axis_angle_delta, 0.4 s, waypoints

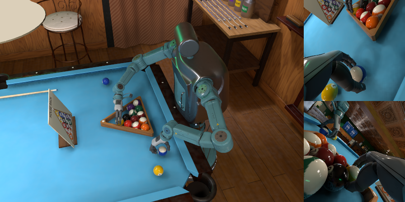R 559 19 797, 13 49 -86, 23 83 50, 51, tips 15 14 124, 22 80 125, 4 80 125. L 362 312 795, -29 11 -95, -89 33 31, 63, tips 15 -8 125, 22 -86 125, 4 -86 126. Base. Camera 684 1186 2063, -20 -70 -68, -96 27 1

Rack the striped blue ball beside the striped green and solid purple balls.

right position: 0.0 0.0 -0.5; rotation: -0.68 -0.45 -0.58 0.1; gripper: 3.6; thumb: 0.1 1.4 -0.2; index: -0.1 -0.9 -0.1; middle: 0.0 -0.5 -0.1
left position: -0.2 0.1 -0.6; rotation: -0.08 -0.98 -0.20 0.1; gripper: 6.4; thumb: 0.0 0.0 0.0; index: 0.0 0.1 0.0; middle: 0.0 0.0 0.0
base: 0.0 0.0 0.0
